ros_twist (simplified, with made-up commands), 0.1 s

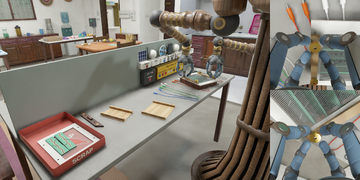R 499 -194 882, 0 0 -100, 23 -97 0, 35, tips 0 -28 179, 27 0 178, 0 27 178, -27 -1 178. L 632 8 882, 0 0 -100, 77 -64 0, 35, tips 0 28 179, 27 0 178, 0 -27 178, -27 1 178. Base. Camera -589 1009 1397, 85 -36 -39, -40 -91 -3

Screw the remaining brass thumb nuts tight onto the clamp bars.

right_twist: {linear: {x: 0.003, y: 0.000, z: 0.001}, angular: {x: -0.01, y: -0.02, z: 1.84}}
right_gripper: {position: 0.037}
right_thumb: {thumb_x: 0.000, thumb_y: 0.000, thumb_z: 0.000}
right_index: {index_x: 0.000, index_y: 0.000, index_z: 0.000}
right_middle: {middle_x: 0.000, middle_y: 0.000, middle_z: 0.000}
right_ring: {ring_x: 0.000, ring_y: 0.000, ring_z: 0.000}
left_twist: {linear: {x: -0.004, y: 0.007, z: 0.006}, angular: {x: 0.01, y: 0.00, z: 1.75}}
left_gripper: {position: 0.037}
left_thumb: {thumb_x: 0.000, thumb_y: 0.000, thumb_z: 0.000}
left_index: {index_x: 0.000, index_y: 0.000, index_z: 0.000}
left_middle: {middle_x: 0.000, middle_y: 0.000, middle_z: 0.000}
left_ring: {ring_x: -0.010, ring_y: -0.010, ring_z: 0.009}
cmd_vel: {linear: {x: 0.000, y: 0.000}, angular: {z: 0.00}}
